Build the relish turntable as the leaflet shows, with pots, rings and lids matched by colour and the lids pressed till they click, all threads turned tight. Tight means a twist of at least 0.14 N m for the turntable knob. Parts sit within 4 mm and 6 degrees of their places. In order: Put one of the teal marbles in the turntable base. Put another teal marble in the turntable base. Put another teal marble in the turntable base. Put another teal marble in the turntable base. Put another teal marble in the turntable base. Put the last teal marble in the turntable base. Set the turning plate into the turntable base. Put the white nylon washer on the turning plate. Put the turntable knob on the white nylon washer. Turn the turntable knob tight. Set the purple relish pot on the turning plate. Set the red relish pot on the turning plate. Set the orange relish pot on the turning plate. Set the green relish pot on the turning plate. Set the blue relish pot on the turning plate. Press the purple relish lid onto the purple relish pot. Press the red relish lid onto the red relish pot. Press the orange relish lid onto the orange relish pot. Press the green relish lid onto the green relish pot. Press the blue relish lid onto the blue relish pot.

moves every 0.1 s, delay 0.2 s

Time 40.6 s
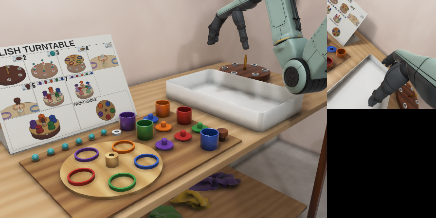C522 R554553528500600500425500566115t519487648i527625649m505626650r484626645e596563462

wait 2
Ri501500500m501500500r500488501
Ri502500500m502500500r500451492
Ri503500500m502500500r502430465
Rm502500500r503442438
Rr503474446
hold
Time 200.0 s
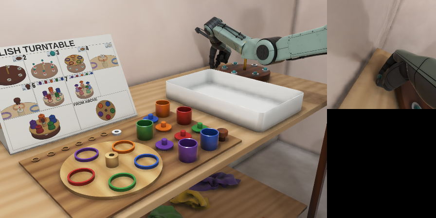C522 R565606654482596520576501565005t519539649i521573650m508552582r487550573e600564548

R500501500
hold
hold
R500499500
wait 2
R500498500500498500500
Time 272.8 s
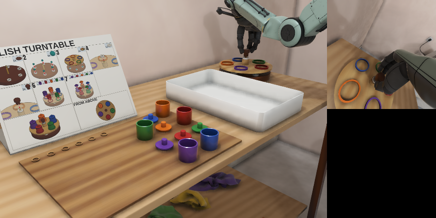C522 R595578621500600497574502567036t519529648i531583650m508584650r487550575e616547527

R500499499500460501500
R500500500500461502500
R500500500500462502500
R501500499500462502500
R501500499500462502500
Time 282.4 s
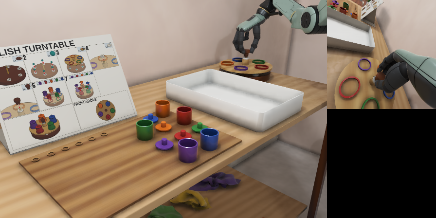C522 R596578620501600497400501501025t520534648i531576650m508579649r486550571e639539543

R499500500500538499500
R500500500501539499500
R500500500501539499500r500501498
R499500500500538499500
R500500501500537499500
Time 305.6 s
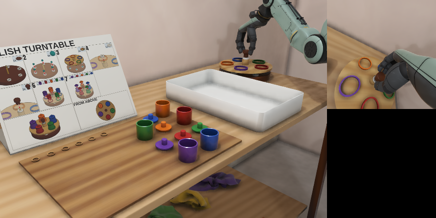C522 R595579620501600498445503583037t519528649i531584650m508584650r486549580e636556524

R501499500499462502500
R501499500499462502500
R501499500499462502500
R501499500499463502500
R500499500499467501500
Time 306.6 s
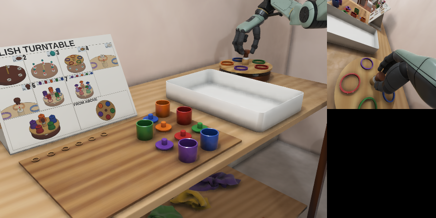C522 R596579620500600498406499465036t519528649i531584650m508584650r486549580e636525553

R501499500500489500500t500501500i500495500m500499499
Rt500502499i499500500m500497499
R500499500500501500500t500507498i499499499m500495498r500500499
R500500500500506500500t501512497i499497499m500493498r500500496
R500500500500513499500t501514497i500495499m499492497
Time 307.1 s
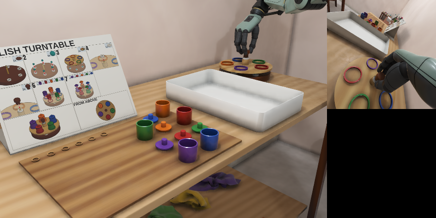C522 R596579620500600498417499445028t520532649i531578650m508579650r486549580e634516558

R500499500500519499500t501511498m499493498r500500496
R500499499500524500500t500509498i500497499r500500497
R500500499500527500500r500500497
R499500500500527500500r500501497
R499500500500530499500t501511497r500501497
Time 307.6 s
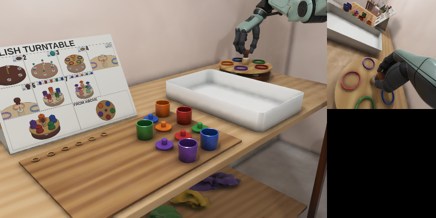C522 R596579620500600497403500475025t520534649i531577649m508579651r486549574e638533548

R500500500501534499500t501512497i499497499m500492497r500501497
R500500500501537499500i499496499r500501497
R499500500500538499500r500501497
R499500500500538499500r500501498
R500500500500538499500r500501498
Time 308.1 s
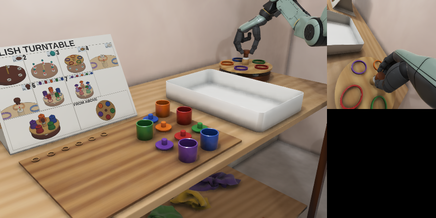C522 R595579620500600498408501538025t520534649i531577649m508579650r486550569e639550532

R500500500500538499500
R500500500500537498500
R500500501500537498500
R500500501500537498500
R500500500500537498500
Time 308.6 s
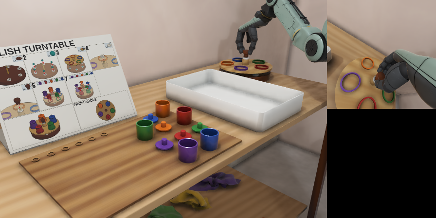C522 R595579620500600497457502590025t520534649i531577649m508579650r486551567e634557521

R500500500500537498500
R500500501500537498500
R500500501500538498500
R501500501500539498500
R501500501500539498500t499512497
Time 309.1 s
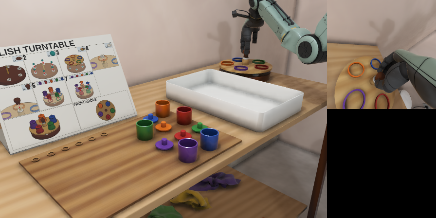C522 R595579620500600497527502596025t521533649i531577649m508578650r486551567e624555521

R501500500500540499500
R501500500500535499500
R501500500499528498500m500494498
R501500500499519499500t499506499i500499500m500497499
R501500500500510500500t501500500i500501500m499500500
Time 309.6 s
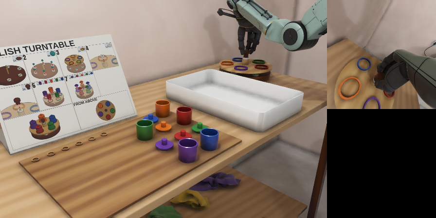C522 R595579621500600498580501559025t520533649i531576649m508578650r486551567e615546528

R501500500500504500500t500499500m500501500
Ri500501500
R500500500t500500499i500501500m500501500
Rt500499500i500502500m500502500
Rt500497500i500504500m500504500
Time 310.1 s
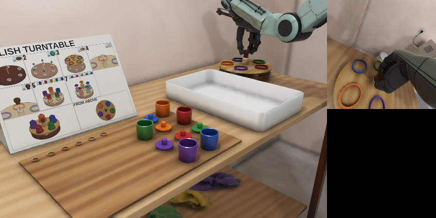C522 R595579621500600498591501542029t520531649i531578649m508579650r486551567e612540533

Ri500503500
R500499500500498500500i500501500r500499501
R499500500500495500500t499500500i500501501m500501500r500498506
R499500500500488500500i500502501r500499507
R500500499500479500500r500500508
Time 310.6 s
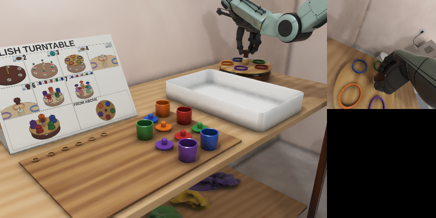C522 R595579621500600498589501545035t520528649i531581649m508583650r486551568e612541532

R500500499500470501500i500501500r500499506
R500500499500464502500r500499505
R501500500500461501500r500499503
R500500500500461501500
R500500499500461502500
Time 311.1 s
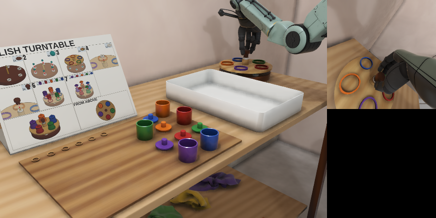C522 R595579620501600497555502583036t519528649i531583650m508584650r486549579e621553523

R500500499500462502500
R500500500500463502500
R500500500500463502500
R500500500500463502500
R501500499500463502500
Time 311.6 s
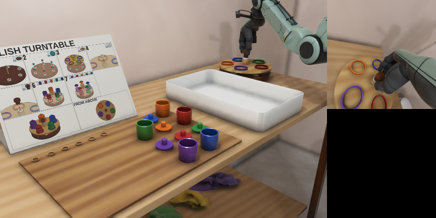C522 R595579620501600497485503599036t519528649i531583650m508584650r486549579e632557520

R501500499499463502500
R500500500499462502500
R500500500499461502500
R501500500499461502500
R501499501499461502500
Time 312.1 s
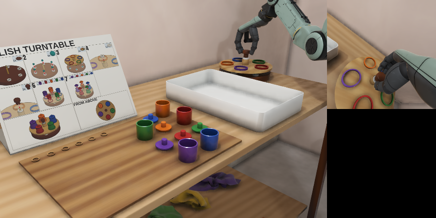C522 R595579620501600498423502564036t519528649i531583650m508584650r486549579e638552529

R501499500499461502500
R501499500499463501500
R500499500499468501500
R500499500499470501500
R500499500499472501500t500503500i500497500m500496500
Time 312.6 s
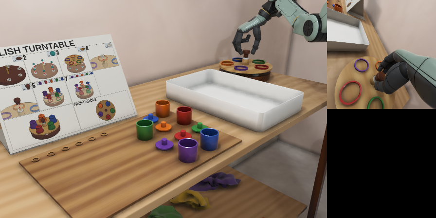C522 R596579620501600499400501496036t519528649i531583650m508584650r486549579e638537545

R500498500499475501500t500505500i500495500m500494500
R500499500500480500500t500505500i500495500m500494500
R500499500500487500500t500505500i500494500m500499499
Rt500502500i500499500m500498499
R501500500500501500500t500507498i499498499m500496498r500500498
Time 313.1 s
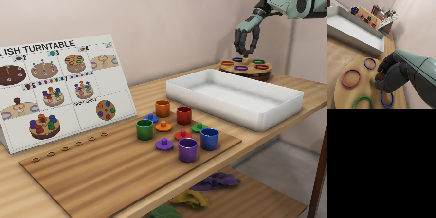C522 R596579620500600498413499452028t520532649i531578650m508579651r486549579e635520556

R500500500500507499500t500509497i499497498m500494498r500500496
R500500500500515499500t500508498
R500500500500521500500t500509498i500496499m500493498r500500497
R500499500500526500500r500500497
R500499500500529499500t501511497i499495499m500493498r500500497
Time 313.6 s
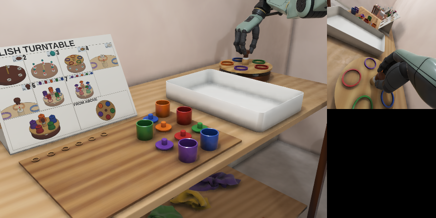C522 R596579620501600497407500464026t520533648i530577649m508579650r486549576e637528552

R500500500501531499500t501512497m500492498r500501497
R499500500501534499500i499495499r500501497
R499500500500537499500t500512497r500501497
R500500500500539499500r500501497
R500500500500540499500
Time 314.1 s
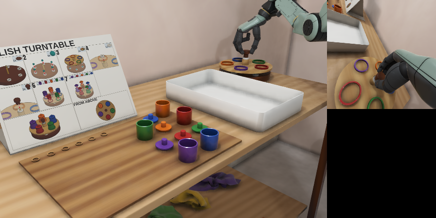C522 R595579620501600498403501523025t520533648i531577650m509578650r486550571e639547536

R500500500500539499500
R500500500500538499500m499492497r500501499
R500500500500538498500
R500500500500538498500
R500500500500537498500
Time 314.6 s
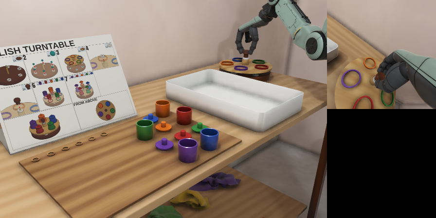C522 R595579620500600497445502584025t520533648i531577650m508578650r486551568e635557522

R500500500500537498500
R500501501500538498500
R501500500500535498500
R501500500500529498500t501511498i500497499m500494498
R501500500500521499500t502509498
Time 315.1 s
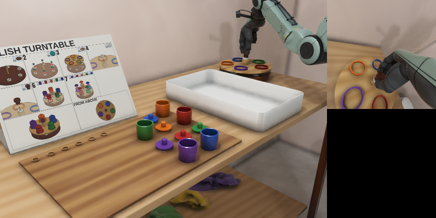C522 R595579620500600498514502599025t519533648i531576650m508578650r486551568e626556520

R501500500500511499500t504511498i499497499
R500500500500505499500t505513497i499496499m500493498
hold
Ri499495499
Rt505513497
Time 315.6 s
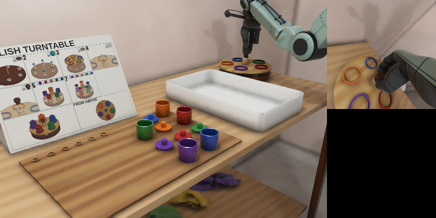C522 R595579620501600498541501591025t517533648i531577650m508578650r486551568e623554521

Rt506513497
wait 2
Rt507520494i498492497m499490496
Rt508530490i497487496m499485494
R500500501500507500500t508531490
R500500501500521500500i498486496m499485494
R500500501500524500500t508531489
R500500501499514499500
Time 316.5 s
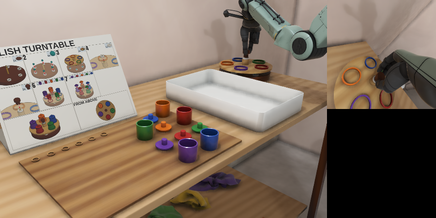C522 R595579620500600498553501585024t517534648i531576650m508577650r486551568e621552523

Rt511531489
R500500500500501500500
hold
hold
R500500501500514500500t513531489
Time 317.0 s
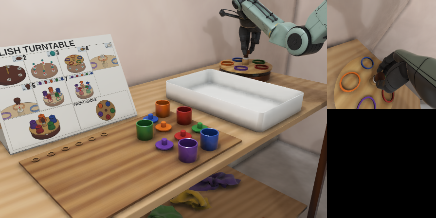C522 R595579620500600498562501578023t516534648i532575650m508577650r486551568e619551524

R501500501500524499500
R500500501499517499500
R501500501499507500500
hold
Rt516531489m499484493
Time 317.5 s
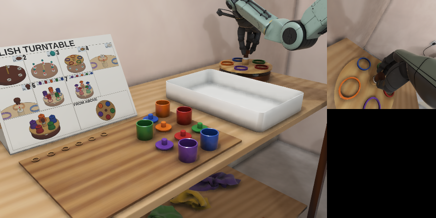C522 R595579621500600498578501562022t515535648i532574649m508578650r486551568e615546528

hold
hold
R501500500500509500500
R501500500500516499500t517531489i496487496
R501500500500512499500
R500501501500505500500
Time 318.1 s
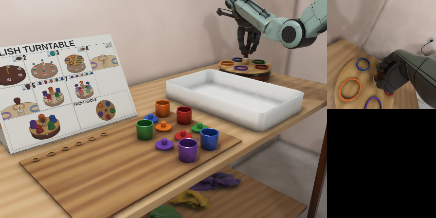C522 R595579620501600498584501554022t515534648i532575650m507576649r486551568e614544530

Rt518532489i497485495m501487495
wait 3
Rt513524492i497489496m499489496
R500501502t505508499i499496499m500496499
Rt500499500i500501500m500501500
hold
Rt501500500i500501500m500501500
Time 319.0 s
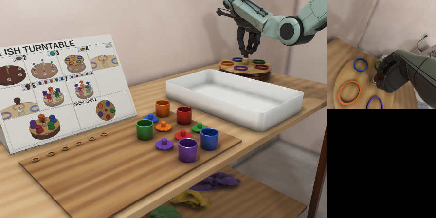C522 R595579620501600498586501551024t515533648i532575650m508576650r486551568e613543531

Ri500501500m500501500
Rt502499500i500503500m500503500
Rt503495500i500507500m500507500r500499503
Rt505495500i499507500m501508500r500498507
Rt504497500m500504500r500497508
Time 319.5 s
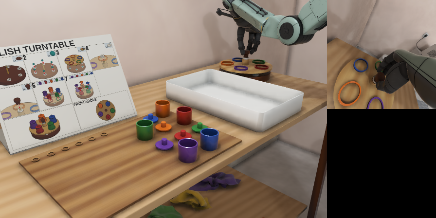C522 R595579621500600498587501550030t515530649i532579650m508580650r486551568e613543531

Rt502500500i499502500r500499507
Rm500499500r500499505
Rt500501500r500500503
hold
Rr500500501
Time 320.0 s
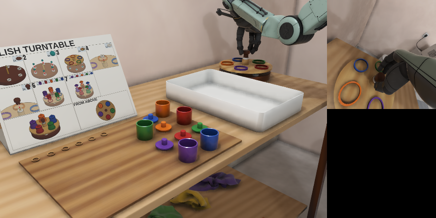C522 R595579621500600498587501550039t519527649i531585650m508585650r486548578e613543531

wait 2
R500491500
R499483498500499500500t500498500i500502500m500502500
R494478487500495500500t500495500i500505500m500506500
R489478474500490500500t500492500i500508500m500509500
R483485462500484500500t500491500i500509500m500509500
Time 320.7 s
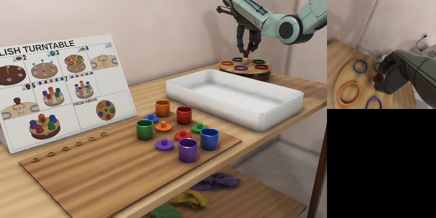C522 R595574620500600498586501551041t519526649i531586650m508586650r486548580e612543530

R480494454500480500500
R478499450500478500500
R477500449499478500500
R477500448499478500500
R477500448499478500500
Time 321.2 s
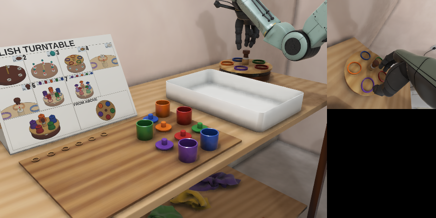C522 R586569600501600499567500575060t519517649i531596650m508596650r486548580e614554515

R477500448499478500500
R477500448499478500500
R477500448499477500500
R477499449499477500500
R477499449499478500500
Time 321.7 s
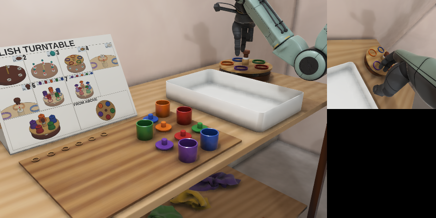C522 R572568568501600500526500596060t519517649i531596650m508596650r486548580e619566493

R477500448499478500500
R477500448499477500500
R477500448498477500500
R477501448498478501500
R477504448499478501500
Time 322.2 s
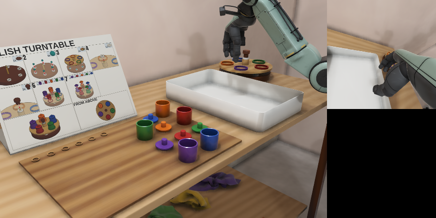C522 R560567540502600501484499599060t519517649i531596650m508596650r486548580e624570480

R477507448499477500500
R477509448499477500500
R477511448498478501500
R477512448498478501500
R477512449499477501500
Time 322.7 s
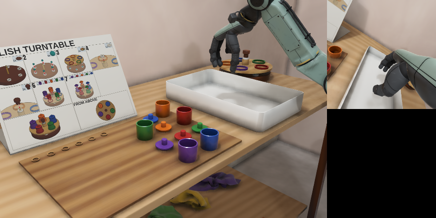C522 R548570511502600502444499583060t519517649i531596650m508596650r486548580e629571472

R477512448499477500500
R477513448498477500500
R477513448498477501500
R477512448498478501500
R477512447499478501500
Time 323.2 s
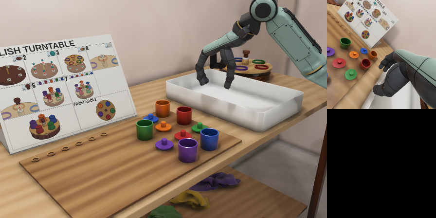C522 R535577482501600501415500552060t519517649i531596650m508596650r486548580e631572468

R477513448499477501500
R477513448498477501500
R477512448498478501500
R477512449499478501500
R478511451499479500500
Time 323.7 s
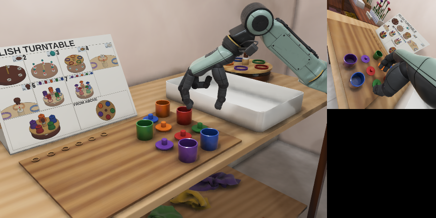C522 R524583457501600501401500516060t519517649i531596650m508596650r486548580e627571465

R480510455498481500500
R485508467498485501500
R492505480499491501500
R496502490499496501500
hold
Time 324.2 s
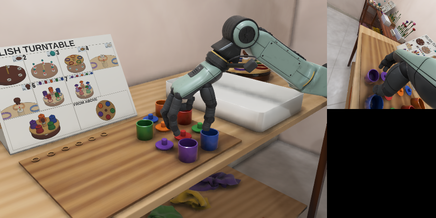C522 R513589431501600501402501479060t519517649i531596650m508596650r486548580e617568460

hold
R500501500
hold
hold
hold
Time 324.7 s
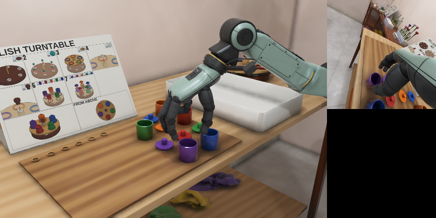C522 R513589430500600500403500477060t519517649i531596650m508596650r486548580e617568460

R500503500
R500508499
R500514499
R500517500
R500515501
R500511500
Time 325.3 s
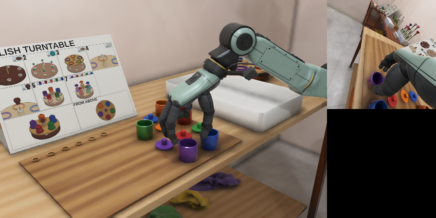C522 R513594429500600500403500477060t519517649i531596650m508596650r486548580e619568460

R501508500
R501506500
R500504500
hold
hold
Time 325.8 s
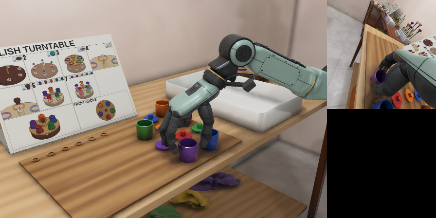C522 R513599429500600500403500477060t519517649i531596650m508596650r486548580e620569460

Rt500504500i500498500m500498500
Rt500507500i500495500m500495500
Rt500510500i500491500m500492500
Rt500510500i500490500m500490500
Rt500499500i500495500m500495500
Rt500501500i499499500m500499500
